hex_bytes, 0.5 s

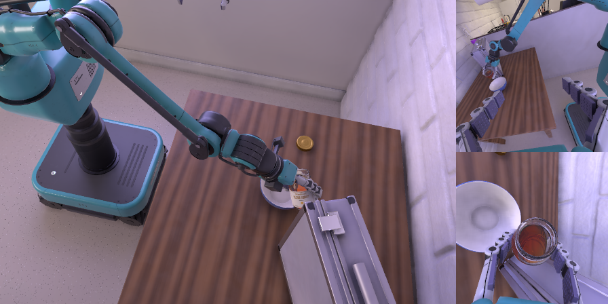R 266 859 415, 69 73 -1, 66 -63 -40, 67. L -35 643 889, -15 43 -89, -98 5 19, 116. Camera 1005, 6 85 52, 100 -7 0

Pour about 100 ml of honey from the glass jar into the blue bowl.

85381185D64E8534BA807800800800800800800000
